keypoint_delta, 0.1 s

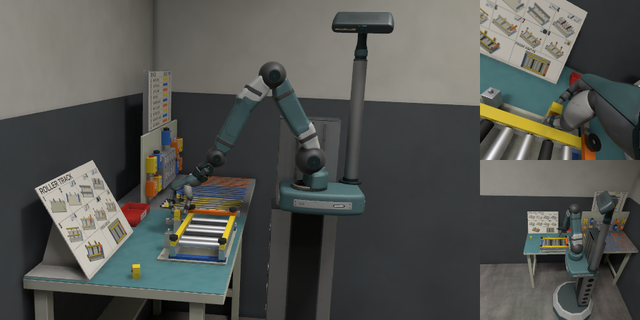R -202 532 1733, -8 95 -29, -96 0 27, 16, tips 17 25 124, 16 67 125, 7 45 63. Base. Camera 628, 1 19 98, 100 -4 0

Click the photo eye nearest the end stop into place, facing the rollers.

R500500500506500498493500502t499495500i500506500m500498507 B500500500
